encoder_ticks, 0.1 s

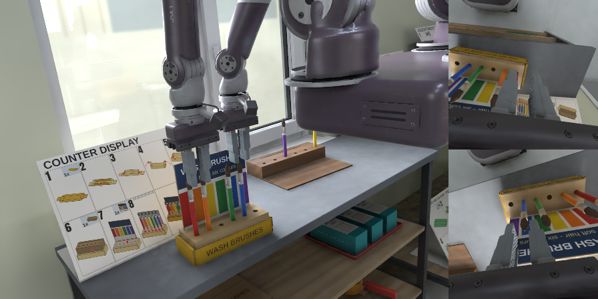R joints -41 54 9 89 0 27 46, 401 102 220, 1 1 -100, 9 100 1, 21. L joints 14 25 40 108 2 7 -21, 347 258 227, 0 0 -100, 9 100 0, 21. Torso joints 847. Base. Camera -280 644 502, 77 -57 -29, -61 -78 -11
1587,2666,2152,3058,2047,2356,2570,21,2204,2328,2506,3278,2069,2127,1812,21,847,0,0,2048

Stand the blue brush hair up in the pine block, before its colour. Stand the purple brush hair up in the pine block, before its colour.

1561,2592,2183,3150,2047,2308,2592,34,2177,2324,2508,3285,2072,2122,1838,34,847,0,0,2048
